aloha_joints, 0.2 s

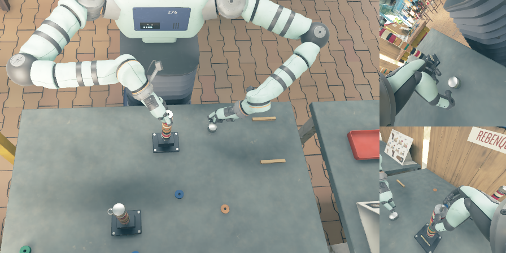R joints 84 55 -64 128 77 -73 113, 433 8 237, -12 45 -88, 96 26 0, 19, tips 15 17 91, 14 60 92, 5 37 57. L joints 59 82 -71 120 122 -49 -42, 382 215 69, 0 0 -100, -1 100 0, 28, tips 13 -12 90, 13 -68 91, 5 -37 62. Torso joints 212. Base. Camera 899 -54 1142, -42 13 -90, 9 99 10
[1.029, 1.431, -1.241, 2.088, 2.123, -0.849, -0.736, 0.35, 0.013, -0.012, 0.090, 0.013, -0.068, 0.091, 0.005, -0.037, 0.062, 1.466, 0.953, -1.113, 2.242, 1.347, -1.279, 1.980, 0.24, 0.015, 0.017, 0.091, 0.014, 0.060, 0.092, 0.005, 0.037, 0.057, 0.212, 0.000, 0.000, 0.000]

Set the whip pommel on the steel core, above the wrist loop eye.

[1.029, 1.431, -1.241, 2.089, 2.122, -0.848, -0.735, 0.35, 0.013, -0.011, 0.090, 0.013, -0.068, 0.091, 0.005, -0.037, 0.062, 1.476, 0.997, -1.093, 2.249, 1.391, -1.264, 1.945, 0.34, 0.014, 0.011, 0.091, 0.013, 0.067, 0.092, 0.005, 0.037, 0.060, 0.212, 0.000, 0.000, 0.000]
